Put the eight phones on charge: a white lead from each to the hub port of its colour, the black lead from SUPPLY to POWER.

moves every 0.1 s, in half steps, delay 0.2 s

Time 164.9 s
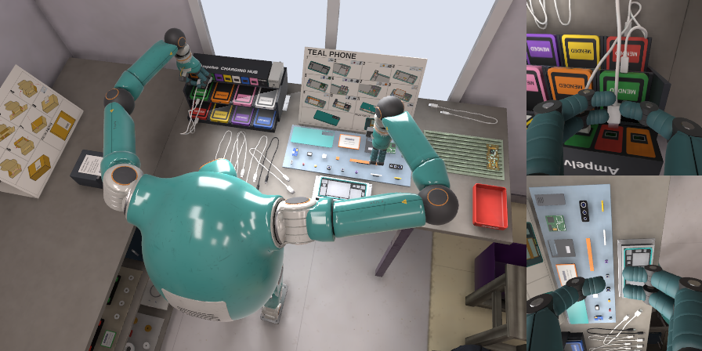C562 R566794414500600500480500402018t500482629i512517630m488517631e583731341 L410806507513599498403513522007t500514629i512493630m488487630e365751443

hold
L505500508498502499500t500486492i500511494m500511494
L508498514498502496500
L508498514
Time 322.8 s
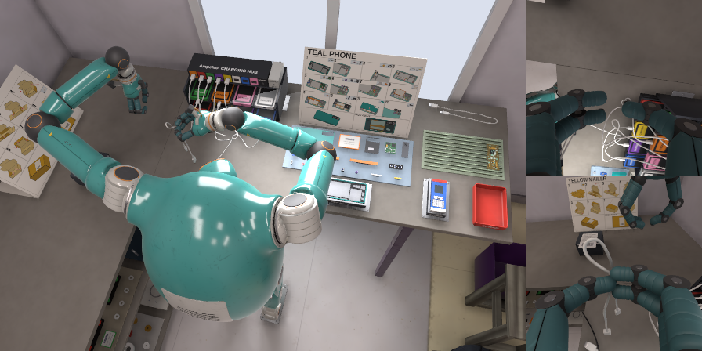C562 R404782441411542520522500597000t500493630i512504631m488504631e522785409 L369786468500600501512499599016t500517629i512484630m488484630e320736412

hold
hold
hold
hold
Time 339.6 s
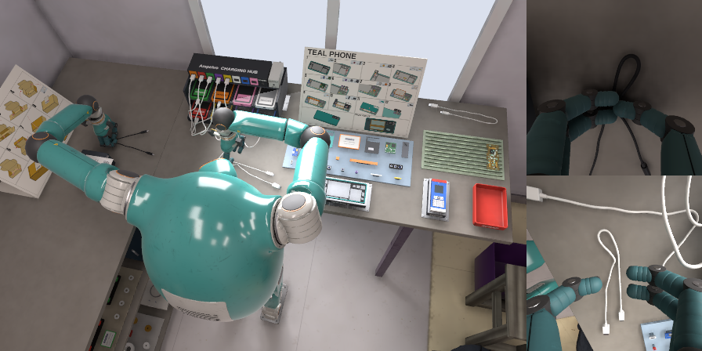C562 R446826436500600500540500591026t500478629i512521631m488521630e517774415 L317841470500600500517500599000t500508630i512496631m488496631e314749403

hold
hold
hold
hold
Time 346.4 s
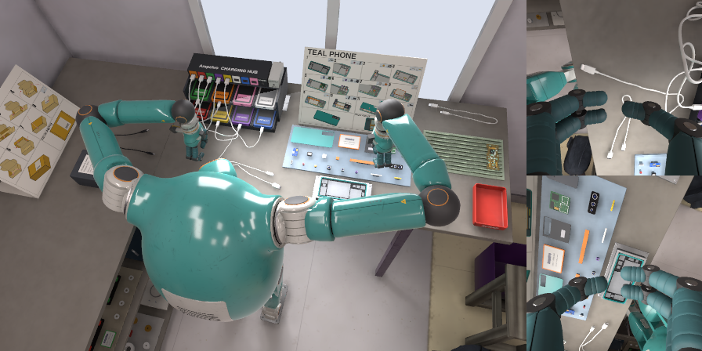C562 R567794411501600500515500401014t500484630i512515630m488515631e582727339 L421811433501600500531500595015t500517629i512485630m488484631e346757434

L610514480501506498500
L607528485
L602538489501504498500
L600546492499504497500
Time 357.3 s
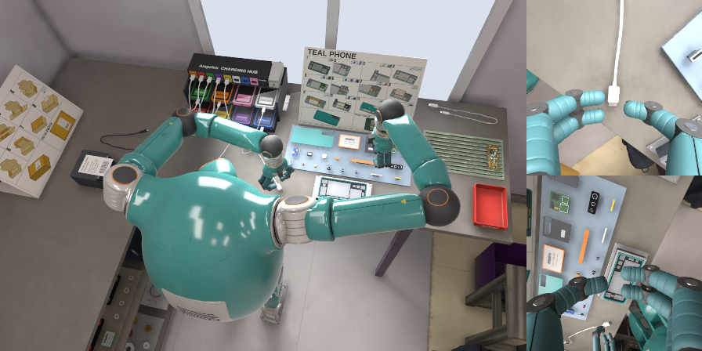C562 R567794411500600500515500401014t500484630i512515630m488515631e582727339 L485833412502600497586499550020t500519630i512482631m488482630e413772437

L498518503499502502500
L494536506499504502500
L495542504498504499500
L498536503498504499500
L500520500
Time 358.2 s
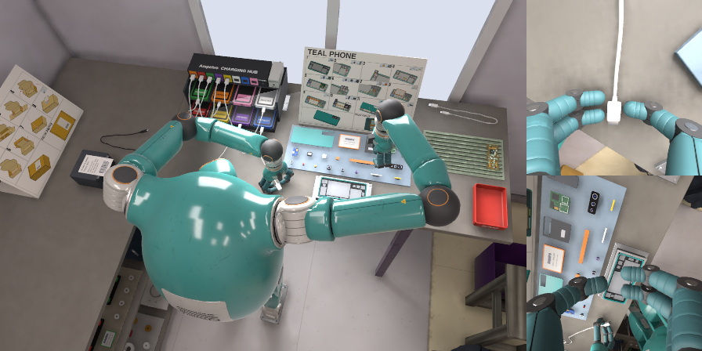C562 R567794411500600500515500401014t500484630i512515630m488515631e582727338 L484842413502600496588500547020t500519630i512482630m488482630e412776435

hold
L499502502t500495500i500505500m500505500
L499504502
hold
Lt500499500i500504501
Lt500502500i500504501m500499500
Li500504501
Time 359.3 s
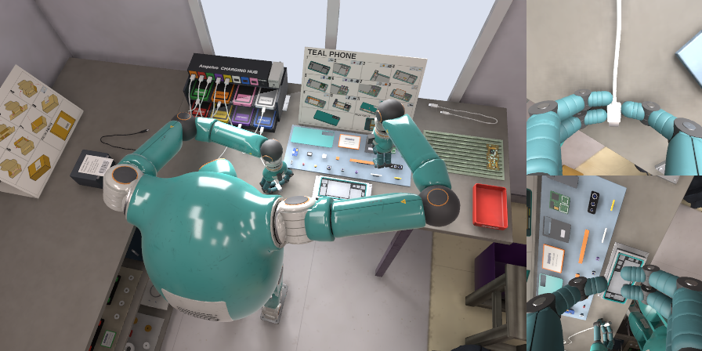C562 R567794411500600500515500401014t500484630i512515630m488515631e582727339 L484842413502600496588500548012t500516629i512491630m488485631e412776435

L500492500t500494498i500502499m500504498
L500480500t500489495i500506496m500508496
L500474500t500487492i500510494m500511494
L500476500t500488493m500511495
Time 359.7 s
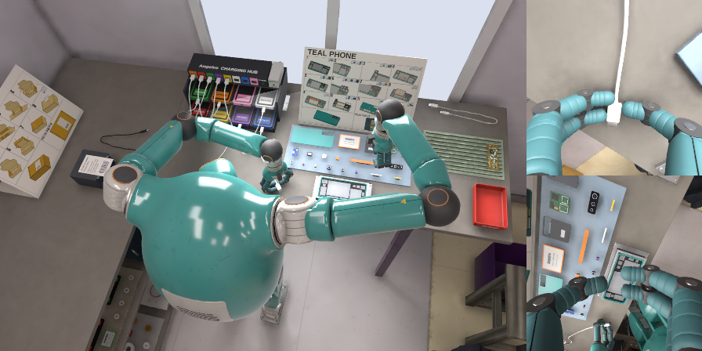C562 R567794411500600500515500401014t500484630i512515630m488515631e582727339 L484841413502600496588500548010t500516629i512492630m488485631e412775436

L500486500
hold
Lt500488493i500510495
hold
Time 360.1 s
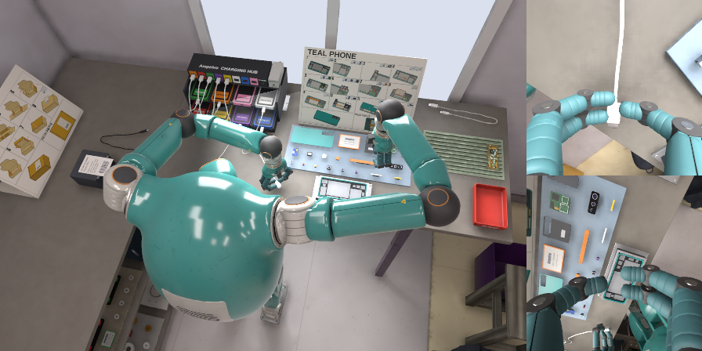C562 R567793411500600500515500401014t500484630i512515630m488515631e582727338 L484837413502600496588500547007t500514629i512493630m488486630e411773437

L501498503500498500500
L496486511502494501500
L488470523502486501500
L481450540502472501500
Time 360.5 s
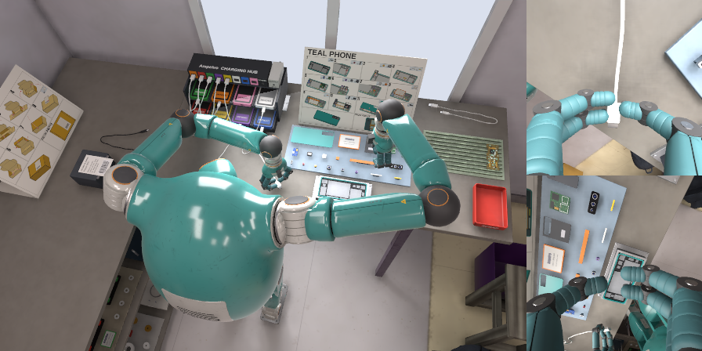C562 R567794411500600500515500401014t500484630i512515630m488515631e582727338 L484836414502600496587500549007t500514629i512493630m488487630e411773437

L475434553503458499500
L468424562503444499500
L461424565503434499500
L453434567503430502500
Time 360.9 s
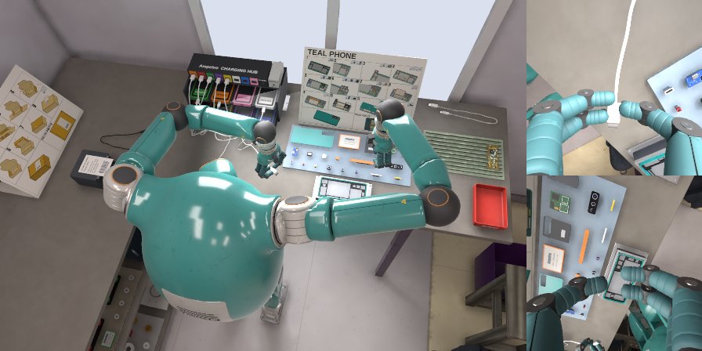C562 R567794411500600500515500401014t500484630i512515630m488515631e582727338 L479824423503600499573499569007t500514629i512493630m488487630e406768440

L446448563503430502500
L440458562503430502500
L438464561502428504500
L439466559502428504500
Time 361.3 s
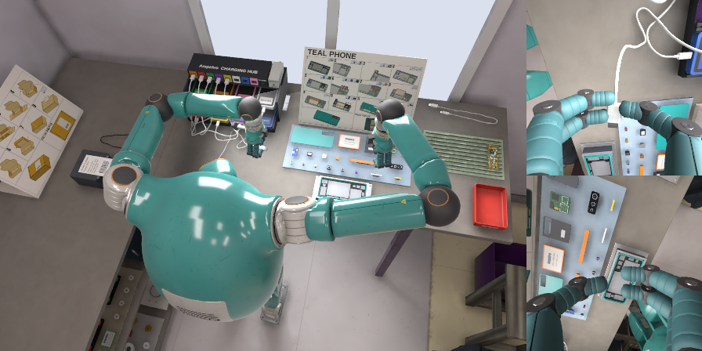C562 R567794411500600500515500401014t500484630i512515630m488515631e582727338 L468810437503600503528497596007t500514629i512493630m488487630e395761444

L439468559504428505500e450462505
L437472558504430505500e453458505
L437474563502430504500
L437482567501428505500
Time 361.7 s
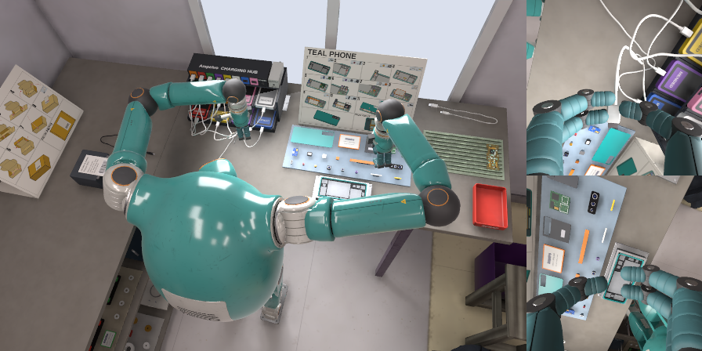C562 R567794411500600500515500401014t500484630i512515630m488515631e582727338 L454803451498600505474494596007t500514629i512493630m488487630e383755446

L440490574501428505500
L459502588500430504500
L483512599500432504500
L503518604501438505500
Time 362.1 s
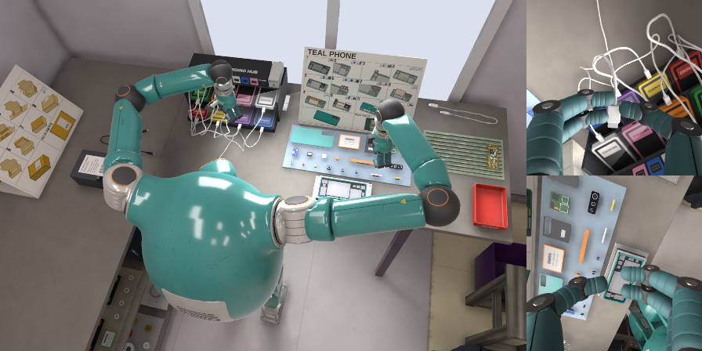C562 R567793411500600500515500401014t500484630i512515630m488515631e582727338 L441799466493600503427492568007t500514629i512493630m488487630e374751445

L516522605502446504500
L519520593502462504500
L515516576502478501500
L511510556503490499500
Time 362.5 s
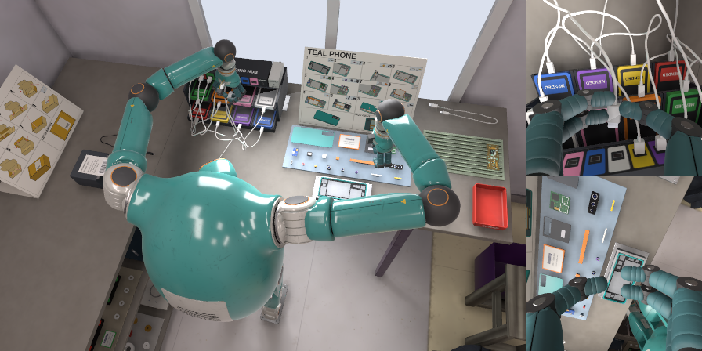C562 R567794411501600500515500401014t500484630i512515630m488515631e582727338 L442803489489599498405491530007t500514629i512493630m488487630e385750446

L508506537
L507504520
L503500507502502501500
hold
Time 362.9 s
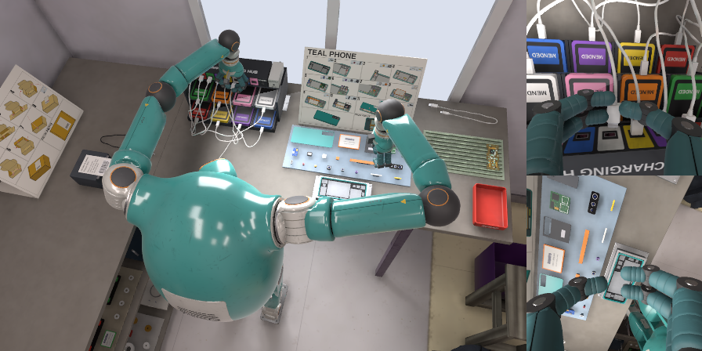C562 R567794411500600500515500401014t500484630i512515630m488515631e582727339 L444805499490599497403490523007t500514629i512493630m488487630e399749445

L500500500
L501502503
L504504509t500487492i500511494m500511495
L507504516501502498500
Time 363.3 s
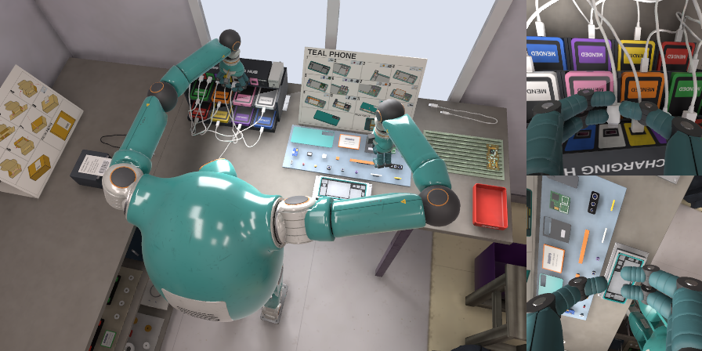C562 R567794411500600500515500401014t500484630i512515630m488515631e582727338 L444805500489599498403490523007t500514629i512493630m488487630e401749445

L505504515
L502500513
L502500513504502498500
L502504515507500497500
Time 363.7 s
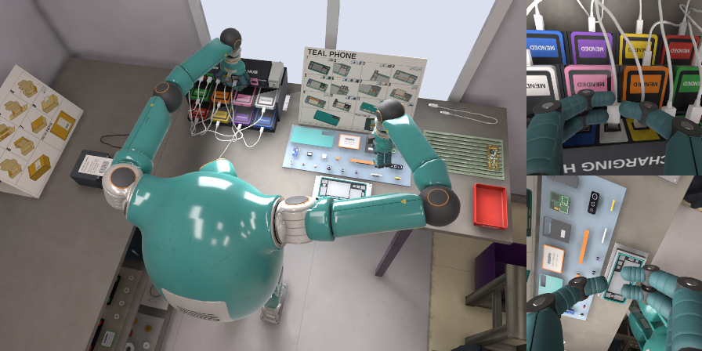C562 R567794411500600500515500401014t500484630i512515630m488515631e582727338 L445806502490599498403491524007t500514629i512493630m488487630e405749444

L501504517508500495500
L501504522508500495500
L501504526508500495500
L501504529508500495500
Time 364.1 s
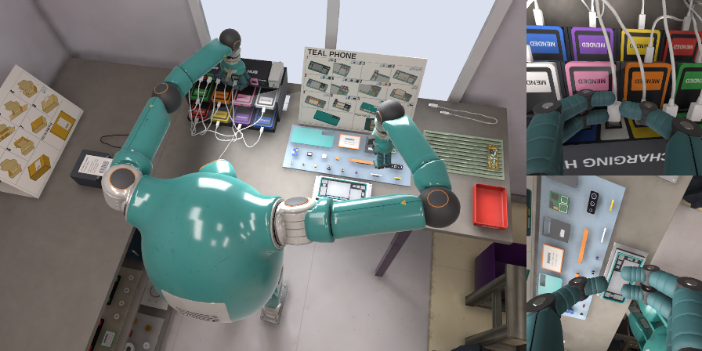C562 R567793411500600500515500401014t500484630i512515630m488515631e582727338 L445806503492600502403492524007t500514629i512493631m488487630e404749444

L500506523
L499506518504500498500
L499506518
hold
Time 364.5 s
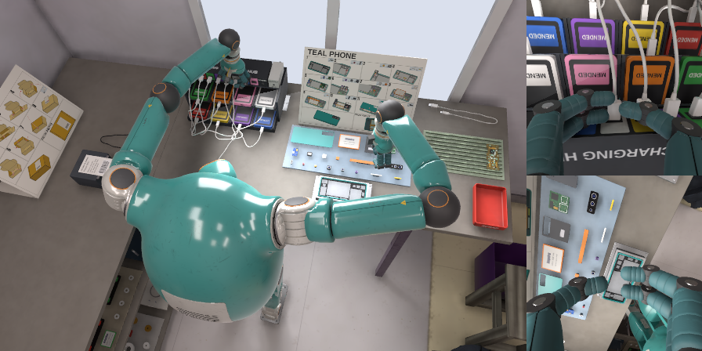C562 R567793411500600500515500401014t500484630i512515630m488515631e582727339 L446806505494600505403493524007t500514629i512493631m488487631e403749445

L500506516m500511494
L499504509t500491495i500506496m500507496
L499502502t500499498i500497498m500500498
L500502500t500505500i500490500m500495500
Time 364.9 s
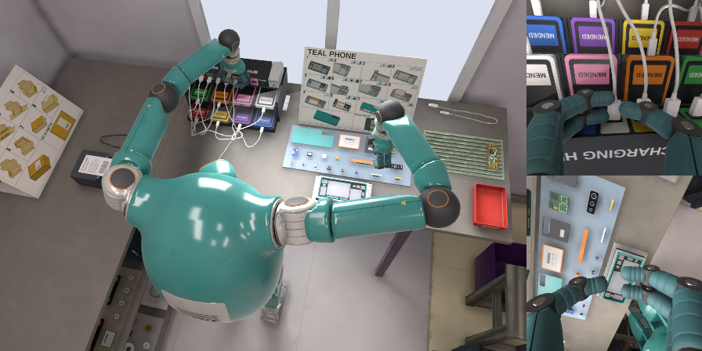C562 R567793411500600500515500401014t500484630i512515630m488515631e582727339 L446806505494600506403493524007t500514629i512493631m488487631e402749445

L500498500t500506501i500489500m500494500
L500484493t500507502i500489502
L496468484i500494500m500496500
L488454462498504499500t500501500i500499500m500499500
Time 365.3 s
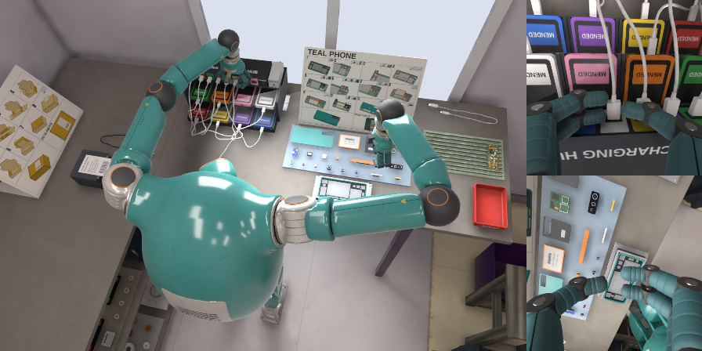C562 R567794411500600500515500401014t500484630i512515630m488515631e582727339 L446805505494600506403493524017t500518629i512484630m488483630e400749445

L476450439498512499500i500501500
L459456424498528499500m500501500
L444462418497546498500
L428472426496560500500
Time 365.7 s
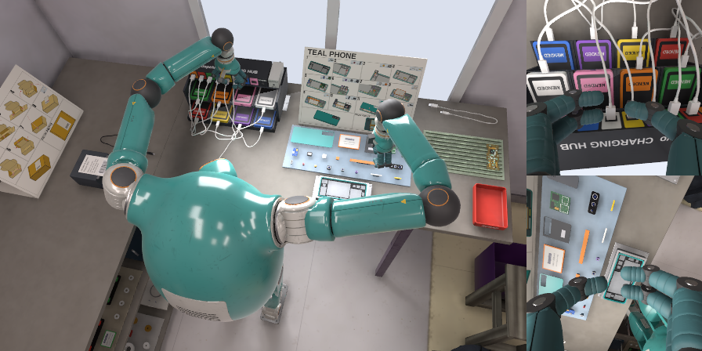C562 R567793411500600500515500401014t500484630i512515630m488515631e582727338 L442795495495600507405494530022t500520630i512481630m488481630e388746446

L416480438494566499500
L409488450493570500500
L408492459495572501500
L409494464496572500500
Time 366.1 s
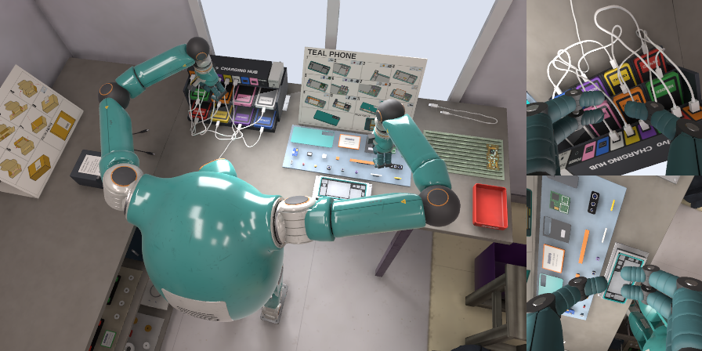C562 R567794411500600500515500401014t500484630i512515630m488515631e582727338 L426790480499600506428495569021t500520629i512481630m488481630e364744443

L413494467496570500500
L410494467495570501500
L407496465495570501500
L407496465496566502500
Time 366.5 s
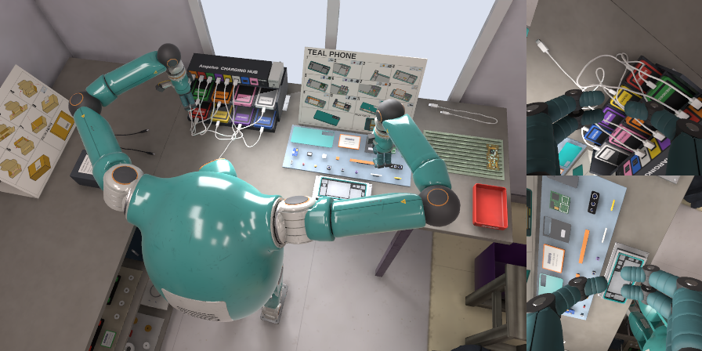C562 R567794411500600500515500401014t500484630i512515630m488515631e582727338 L406788472501600504474497596021t500520629i512481630m488481630e344743434

L406494467496560502500
L415494470496548502500
L429496474497538501500
L450498482499524502500
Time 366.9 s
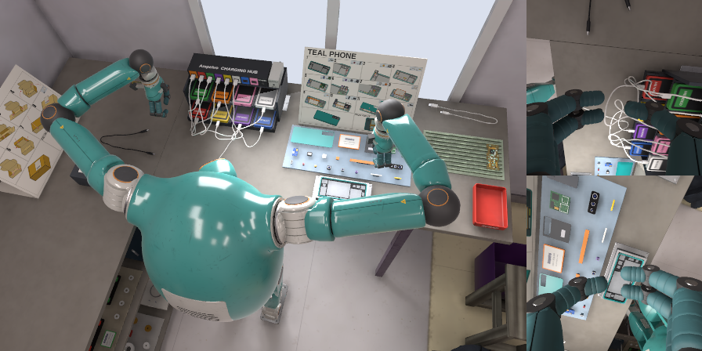C562 R567794411500600500515500401014t500484630i512515630m488515631e582727338 L385787465501600501521499598021t500520629i512481630m488481630e328739421

L468498488499514502500
L482498494
L494500499500502500500
hold
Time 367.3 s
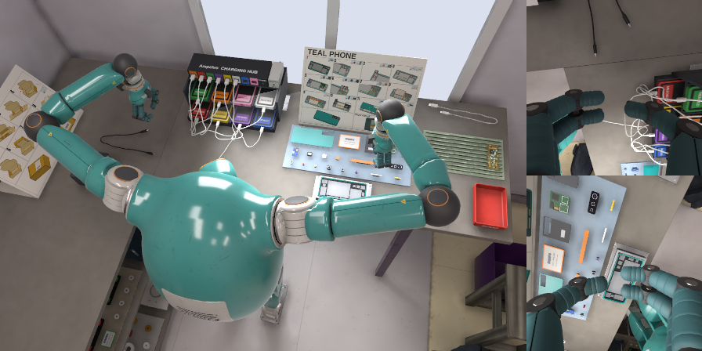C562 R567794411500600500515500401014t500484630i512515630m488515631e582727338 L375786461500600500537500593021t500520629i512481630m488481630e320735412

hold
hold
B500498501
B499495503
B498491505
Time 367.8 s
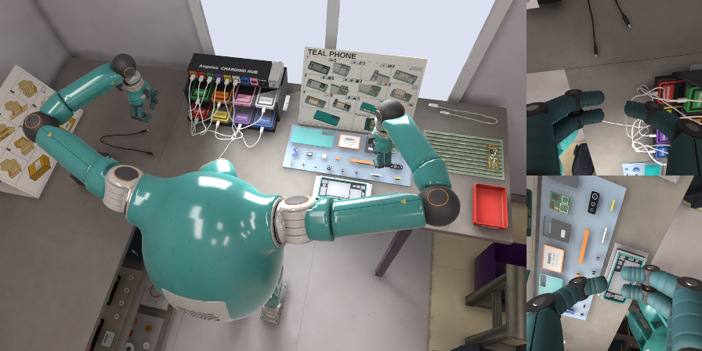C562 R567794411500600500515500401014t500484630i512515630m488515631e582727338 L375786461500600500537500593021t500520629i512481630m488481630e320734411

B497487507
B496483509
B496480510
B495476512
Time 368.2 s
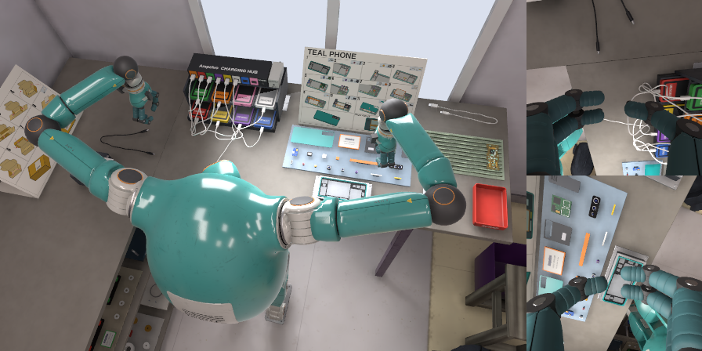C562 R570793412501600500517500401014t500484630i512515630m488515631e585727339 L377787458500600500535500594021t500520629i512481630m488481630e322734408

B495474513
B494471515
B494469516
B493467518
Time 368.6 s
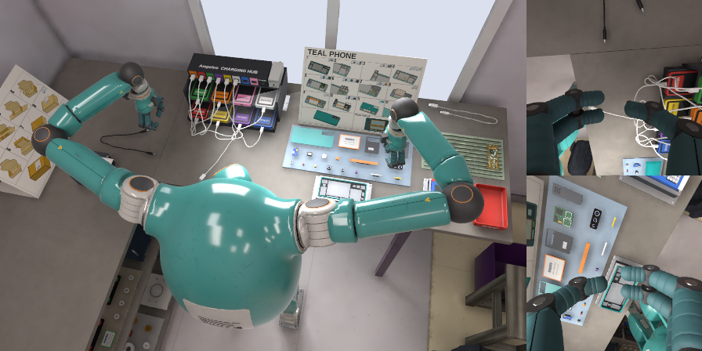C562 R577794412500600500520500402014t500484630i512515630m488515631e595727340 L383786451500600500532500595021t500520629i512481630m488481630e330734399

B493465519
B493464519
B493463519
B492462519
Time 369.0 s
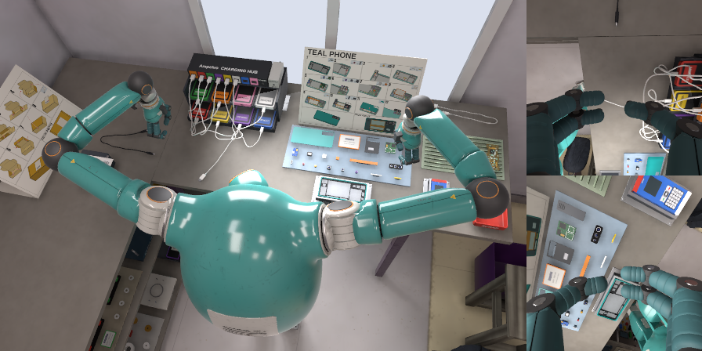C562 R588793414500600500526500403014t500484630i512515630m488515631e609727343 L392786442500600500526500596021t500520629i512481630m488481630e341734387

B492462520
B493462520
B493463520
B493463519
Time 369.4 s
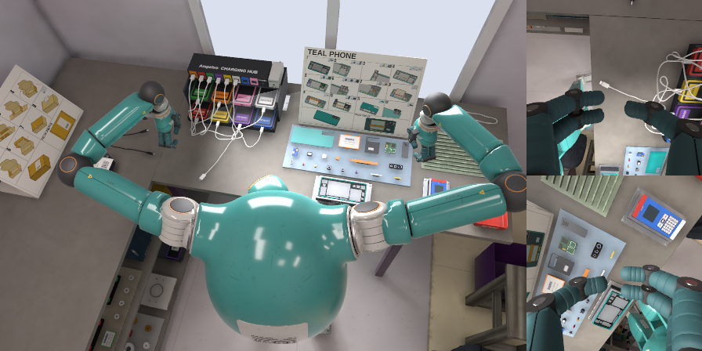C562 R599794416500600500532500405014t500484630i512515630m488515631e624727346 L402786432500600500521500598021t500520629i512481630m488481630e354734375

B493465518
B493466517
B493469516
B494471515
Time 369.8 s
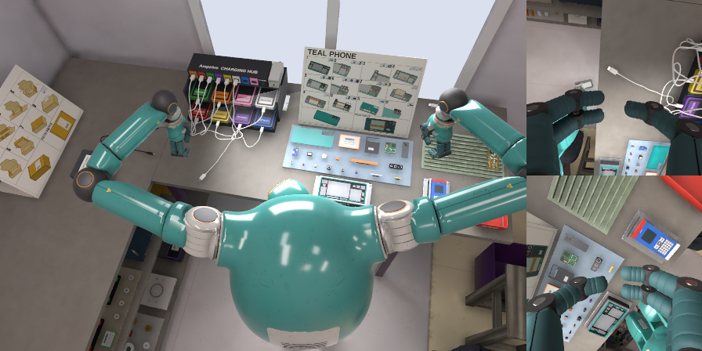C562 R610794419500600500537500407014t500484630i512515630m488515631e639727351 L412786423500600500515500599021t500520629i512481630m488481630e368734363

B495474514
B495477513
B496480511
B497483509
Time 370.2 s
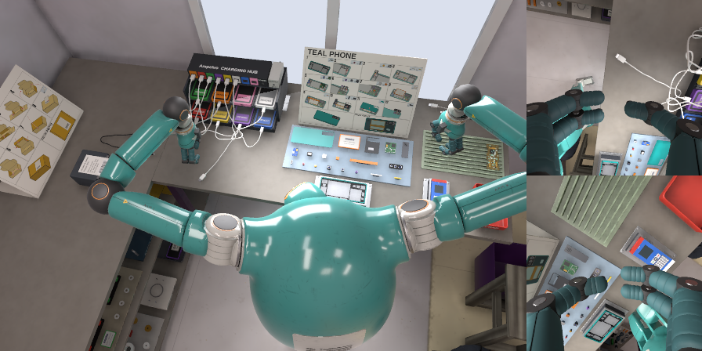C562 R619794421500600500541500409014t500484630i512515630m488515631e651727355 L421786417500600500510500599021t500520629i512481630m488481630e380734355

B497486507
B498490505
B499494503
hold
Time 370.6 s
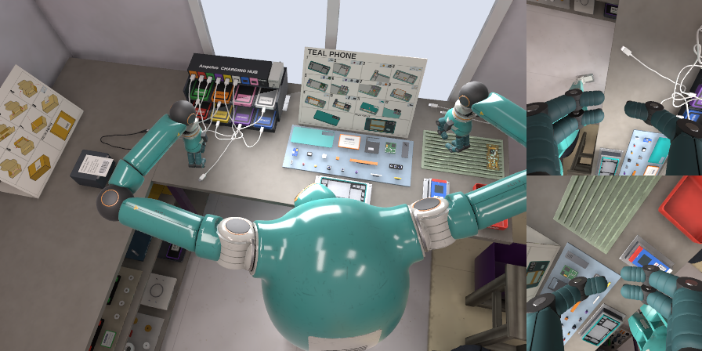C562 R623794423500600500544500410014t500484630i512515630m488515631e658727358 L425786413500600500508500600021t500520629i512481630m488481630e387734350

hold
B499499500
B499498501
B499497502
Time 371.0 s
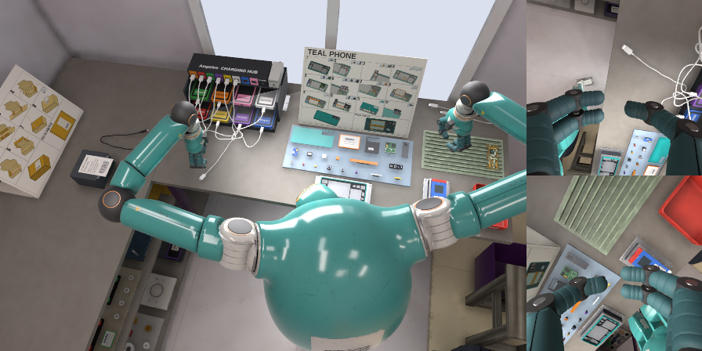C562 R624794423500600500544500410014t500484630i512515630m488515631e660727358 L426787413500600500507500600021t500520629i512481630m488481630e388734349

B499496502
B499495503
B499494503
B499493503
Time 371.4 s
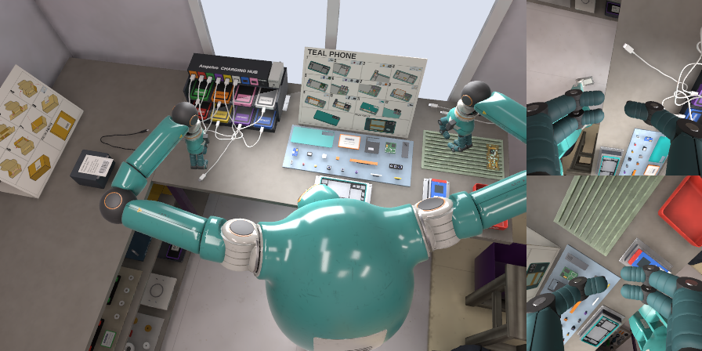C562 R625794423500600500544500410014t500484630i512515630m488515631e661727358 L427786412500600500507500600021t500520629i512481630m488481630e390734348

B499493504
B498492504
B498492504
B498491505
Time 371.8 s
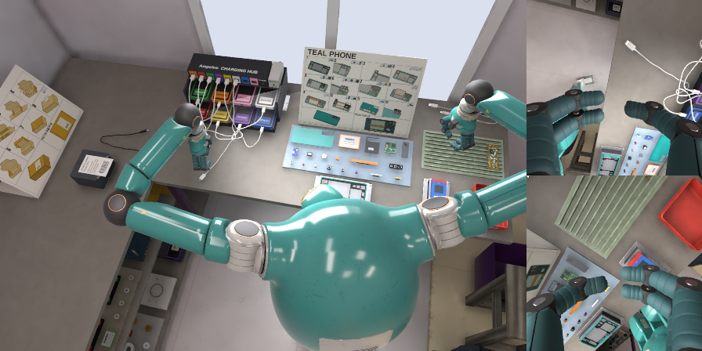C562 R627794424500600500545500411014t500484630i512515630m488515631e663727360 L429786411500600500506500600021t500520629i512481630m488481630e392734346

B498491505
B498490505
B498490505
B498490505
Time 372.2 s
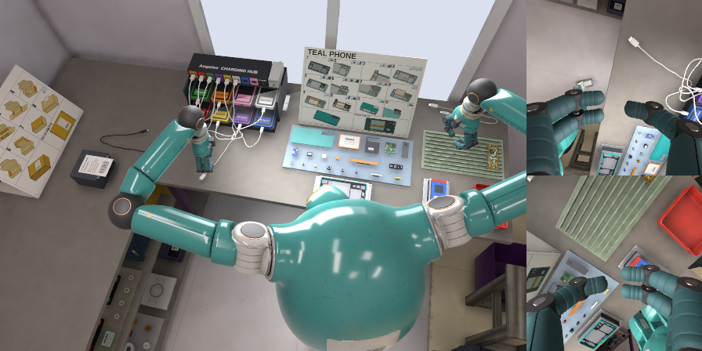C562 R629794425500600500547500411014t500484630i512515630m488515631e667727361 L432786409500600500504500600021t500520629i512481630m488481630e396734344

B498490505
B498489506
B498489506
B497490506
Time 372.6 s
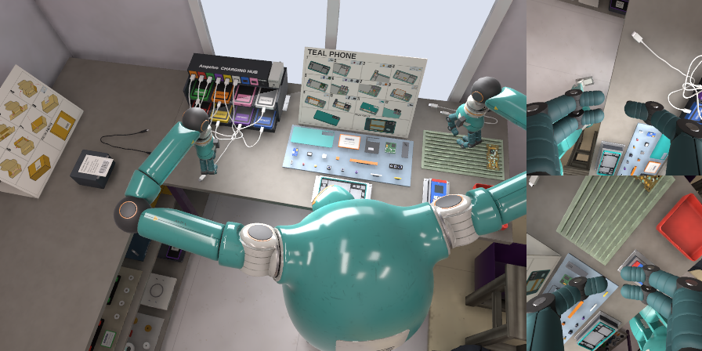C562 R632794426500600500548500412014t500484630i512515630m488515631e671727363 L435786407500600500503500600021t500520629i512481630m488481630e400734341

B497490505
B498490505
B498491505
B498491505
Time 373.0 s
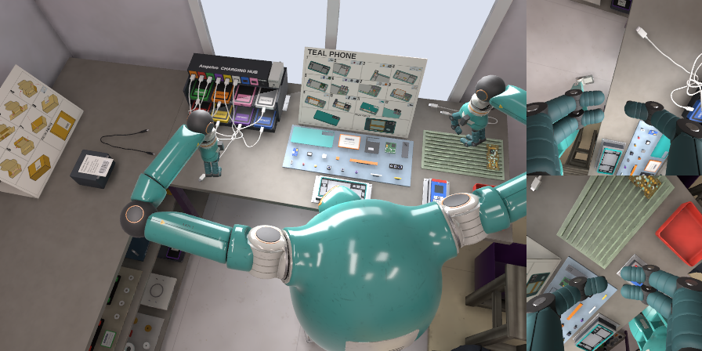C562 R635793427500600500549500413014t500484630i512515630m488515631e675727365 L438786404500600500501500600021t500520629i512481630m488481630e405734338

B498491504
B499492504
B499493504
B499493504
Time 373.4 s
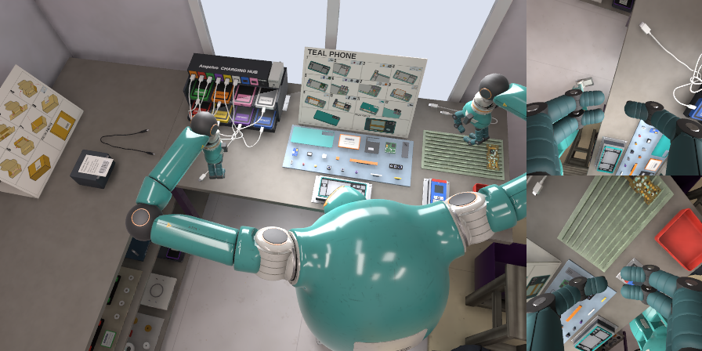C562 R638794429500600500551500414014t500484630i512515630m488515631e678727367 L441786403500600500500500600021t500520629i512481630m488481630e409734336

B498494503
B498495503
B499495502
B500496502
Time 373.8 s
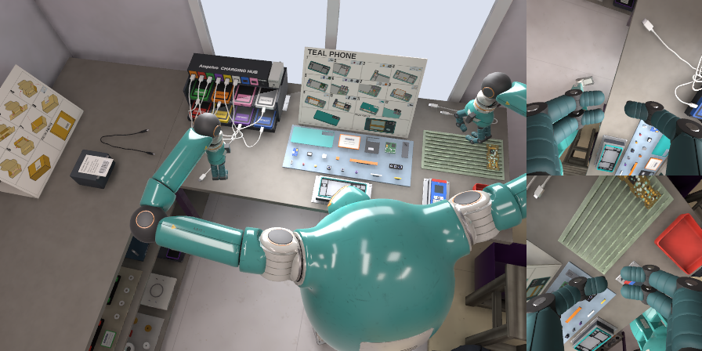C562 R640794430500600500552500414014t500484630i512515630m488515631e681727368 L443786402500600500499500600021t500520629i512481630m488481630e411734335

B500497502
hold
B499499500
hold
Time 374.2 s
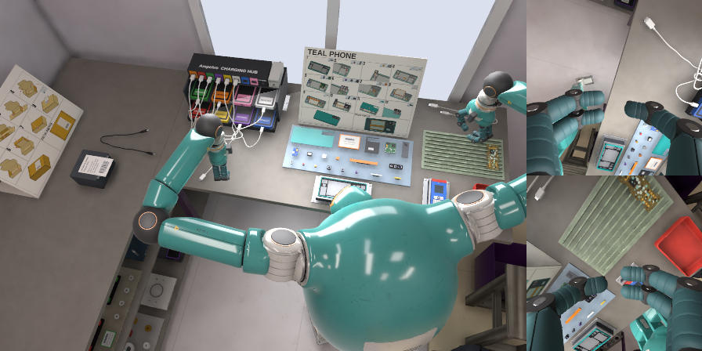C562 R641794431500600500552500415014t500484630i512515630m488515631e682727369 L445787401500600500498500600021t500520629i512481630m488481630e413734334

hold
hold
hold
hold
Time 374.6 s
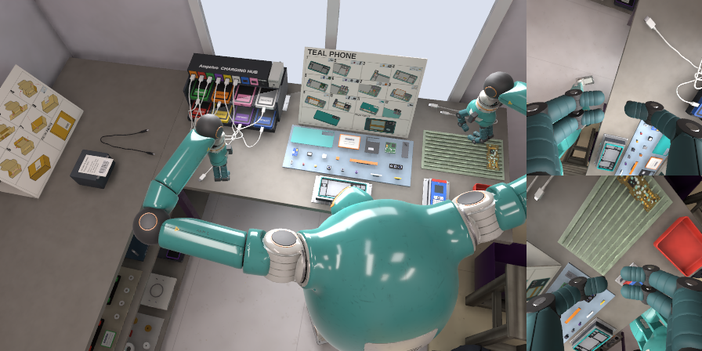C562 R641794430500600500552500415014t500484630i512515630m488515631e683727369 L445786401500600500498500600021t500520629i512481630m488481630e413734334

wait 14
R500506500 L500508500
R500524500496500500500e499512509 L500526500496500500500e495526509
R500544500e496516514 L499546502e491544515
R500558500496500500500e493512512 L499558502497500498500e488550512
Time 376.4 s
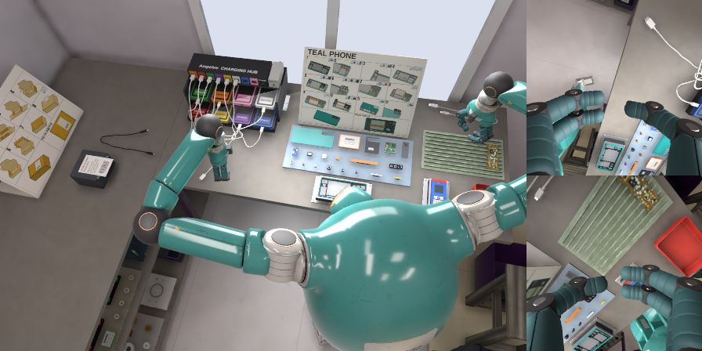C562 R641794430500600500552500415014t500484630i512515630m488515631e683727369 L445787401500600500498500600021t500520629i512481630m488481630e413735334

R500546500e489498503 L500544500e489540503
R501536498e484488500 L499536497e493534500
R501530498e479482497 L500530500e494530499
R500532500503500499500e472480497 L500530500502500501500e497530498
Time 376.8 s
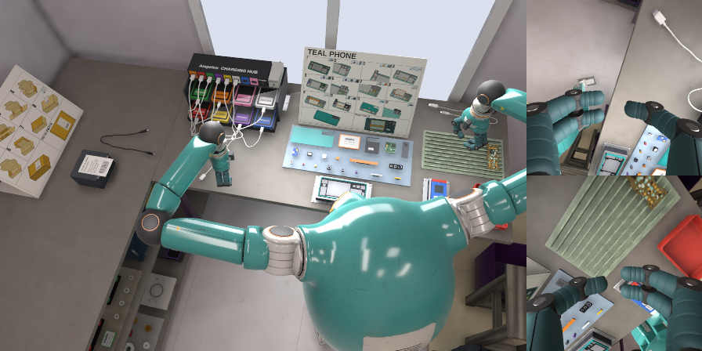C562 R641806430501600497552497415014t500484630i512515630m488515631e681730372 L445799401501600497498503600021t500520629i512481630m488481630e411745336

R499530502504500500500e466478494 L500530500502500501500e498528496
R499518502503500502500e464478490 L500518500504500500500e500522493
R499504502503500502500e471482490 Le500514493
R500498500 L501498498
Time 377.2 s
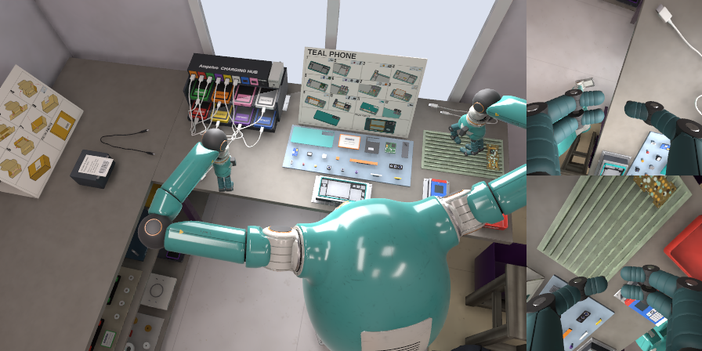C562 R641813430501600499552498415014t500484630i512515630m488515631e675726371 L445806401500600498498502600021t500520629i512481630m488481630e410752336

L500496500
L500502500500500500500
hold
Rt500501500i500499500m500499500
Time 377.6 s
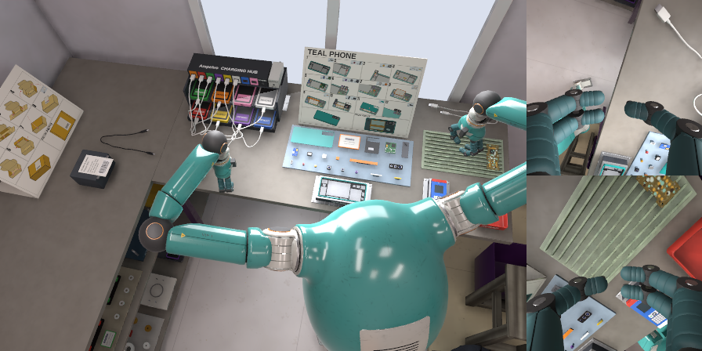C562 R641813430500600501552500415014t500484630i512515630m488515631e671723369 L445806401500600500498500600021t500520629i512481630m488481630e410753335

R509502508500504500500
R521502520500508500500
R537504536500514500500
R553506552502522501500
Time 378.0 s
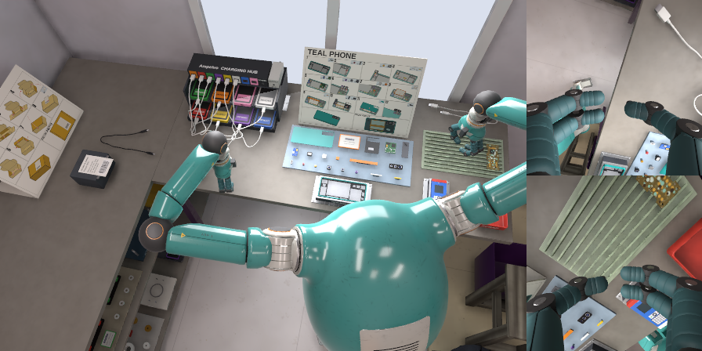C562 R641813431500600501551500414013t500485630i512515630m488514631e672724370 L445806401500600501498499600021t500520629i512481630m488481630e410753335

R564508564502532501500
R571508573503542499500
R575508577503546499500
R576506576503548499500
